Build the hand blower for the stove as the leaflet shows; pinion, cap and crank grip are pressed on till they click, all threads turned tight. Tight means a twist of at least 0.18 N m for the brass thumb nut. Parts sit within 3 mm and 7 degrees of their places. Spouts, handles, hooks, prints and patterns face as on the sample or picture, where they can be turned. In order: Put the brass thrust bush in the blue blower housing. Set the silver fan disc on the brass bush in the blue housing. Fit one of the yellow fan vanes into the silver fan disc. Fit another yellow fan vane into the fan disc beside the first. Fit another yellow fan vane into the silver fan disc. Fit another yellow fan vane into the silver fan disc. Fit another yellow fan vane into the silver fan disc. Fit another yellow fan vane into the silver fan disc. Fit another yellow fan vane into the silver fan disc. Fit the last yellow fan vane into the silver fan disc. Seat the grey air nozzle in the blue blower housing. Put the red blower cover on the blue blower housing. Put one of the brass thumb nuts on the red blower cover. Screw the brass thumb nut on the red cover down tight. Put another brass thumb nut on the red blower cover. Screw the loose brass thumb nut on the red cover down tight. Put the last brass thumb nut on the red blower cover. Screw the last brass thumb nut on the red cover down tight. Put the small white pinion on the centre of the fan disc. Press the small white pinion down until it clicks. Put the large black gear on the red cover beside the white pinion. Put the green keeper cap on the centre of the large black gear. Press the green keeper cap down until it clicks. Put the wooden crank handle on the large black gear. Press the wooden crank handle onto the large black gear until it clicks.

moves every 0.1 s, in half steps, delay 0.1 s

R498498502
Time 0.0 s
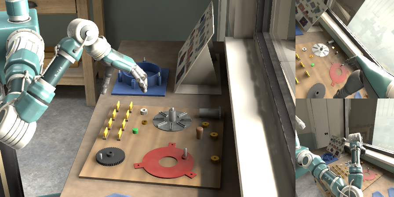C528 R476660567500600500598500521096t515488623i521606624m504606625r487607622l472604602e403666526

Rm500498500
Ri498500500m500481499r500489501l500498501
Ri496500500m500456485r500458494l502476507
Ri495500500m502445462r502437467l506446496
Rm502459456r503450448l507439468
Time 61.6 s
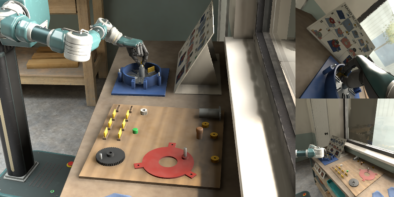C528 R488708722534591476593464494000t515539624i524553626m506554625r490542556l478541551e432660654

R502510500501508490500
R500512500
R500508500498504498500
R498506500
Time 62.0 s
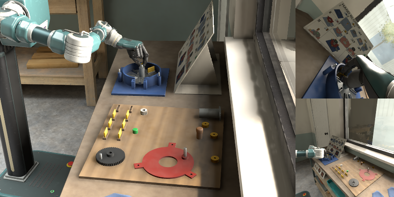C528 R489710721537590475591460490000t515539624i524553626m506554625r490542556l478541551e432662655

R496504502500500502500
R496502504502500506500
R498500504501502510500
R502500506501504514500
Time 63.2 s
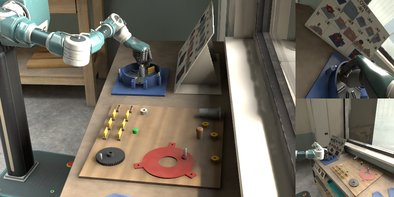C528 R490713721508599493598490482000t515539625i524553626m506554625r490543556l478541551e430664653

hold
hold
hold
hold
hold
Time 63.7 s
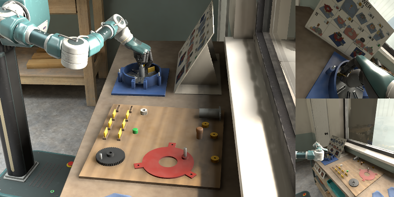C528 R490713721506600498598494481000t516539625i524553626m506554625r490543556l478541551e429665650

R500500500
R500502500
hold
hold
hold
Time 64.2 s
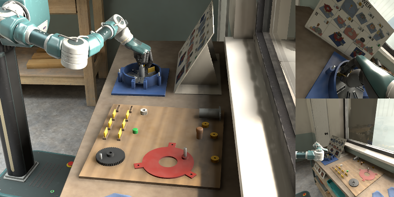C528 R491713721506600498598494481000t516539625i524553626m506554625r490543556l478541551e429665650

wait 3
Rt501504499i499497499m500498500
Rt499500500i500499500m500499500
Rt500499500i500501500m500501500
Rt500498500i500502500m500502500
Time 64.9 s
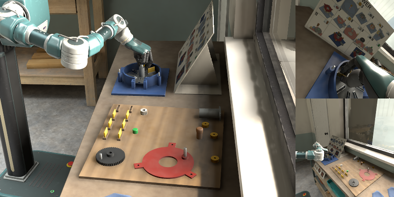C528 R491713721506600498598494481002t515538625i524554626m507555626r490543556l478541551e429665650

Rt500498500i500503500m500503500
R498500502t500497500i500503500m500503500
Rt500494500i500507500m500506500r500500503l500499502
Rr500499504l501498505
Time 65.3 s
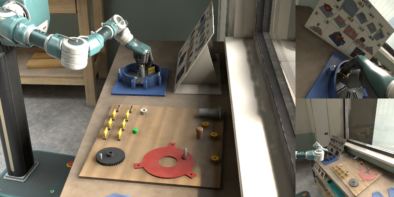C528 R490714721506600498598494481008t515535625i524557626m507558625r490543556l478541551e428665650

Rr500498507l500499504
Rt500499500
Rr500500503l500500502
Rr500500502
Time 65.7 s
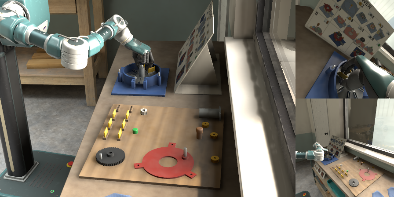C528 R490713721506600498598494481017t515531625i524562626m507562625r490541563l478540556e428665650

Rr500500502
Rr500500502l501500502
R498496502r500500502
R498490502
R498480500l500499501
R498468500
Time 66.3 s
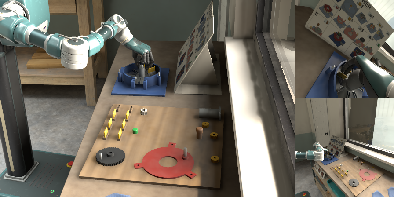C528 R490713721506600498598494481017t515531625i524562626m507562626r490541566l479540559e428665650

R497458492
R496450478e493470481
R493450457500500502500e482468465
R490458439e469474450
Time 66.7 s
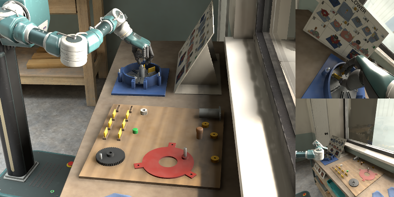C528 R490705718506600498598494481017t515531625i524562626m507562626r490541566l478539559e428661648

R485474421e456484439
R484488407e443494430
R483502399500500502500e433500427
R483508397e427500429
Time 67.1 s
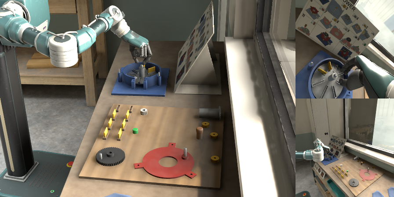C528 R488699703505600498598495481017t515531625i524562626m507562626r490541566l478539559e419657635

R483512397
R481512396
R481514394500500502500
R481514394
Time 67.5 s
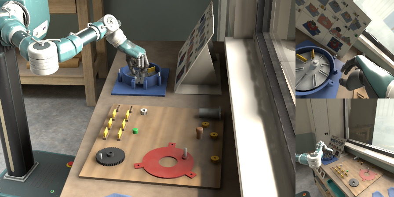C528 R484701681504600498598496481017t515531625i524562626m507562626r490541566l478539559e404657622

R483512395e421494458
R483512397e424490465
R483512397500500502500
R483514397
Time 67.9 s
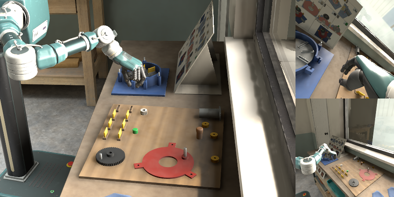C528 R480704658503600499598497481017t515531625i524562626m507562626r490541566l478539559e388657613

R483514397
R483516403
R486516417
R488516435
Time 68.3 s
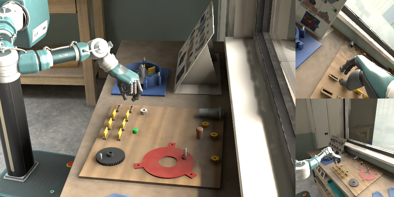C528 R477707637502600499598498481017t515531625i524562626m507562626r490541566l478539559e375657609

R493514455
R496512476500500502500
R497508492
R498502500
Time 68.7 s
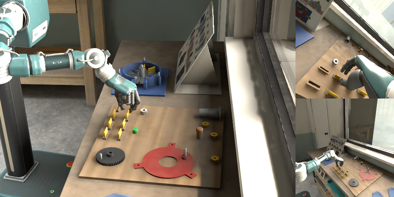C528 R475711626501600499598498481017t515531625i524562626m507562626r490541566l478539559e371657609

hold
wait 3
R500496502
hold
hold
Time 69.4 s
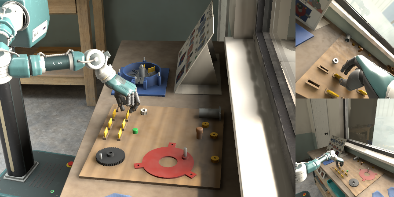C528 R475711626501600499598499482017t515531625i524562626m507562626r490541566l478539559e371657609

hold
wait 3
R498506504
R498512504
R498520504500498500500
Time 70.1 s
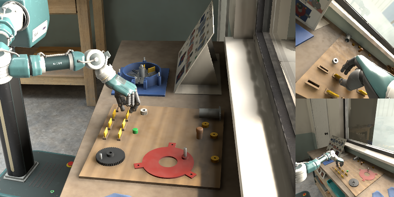C528 R475712626501600499598499481017t515531625i524562626m507562626r490541566l478539559e371657609

R498522504t500505500i500495500m500497500e500500500
R498520504t500507500i500493500m500494500
R500512504t500507499i499493499
Rt500507499i499493499m500494499
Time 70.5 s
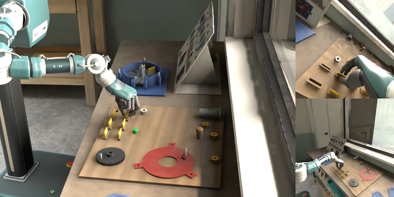C528 R475716626501600499598499482007t515536625i524557626m507558626r490541566l478539559e371658609

Rt500506500i500494500m500494500
R498498502t499500500i500499500m500495500
Rt500503498i499498498m499499499
Rt501509496i498496497m499498497r500500498l501501498
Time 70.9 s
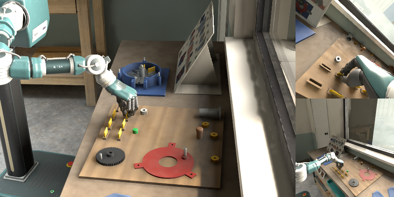C528 R475716626501600499598499482002t515537625i524553627m507553626r490541566l478539559e371658609

Rt501512496r500500497
Rt501510497i499496498l501501497
Rt501508498m500497499r500500497
Ri499494498m500496499r500500497l500500498
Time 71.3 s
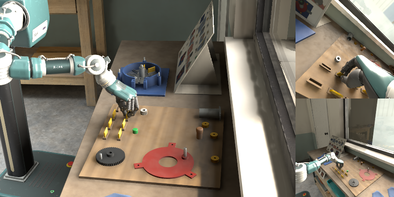C528 R475716626501600499598499482000t515540624i523554625m506555625r490541563l479540557e371658609

Rr500500497l500500498
hold
Rr500500497l500501498
hold
hold
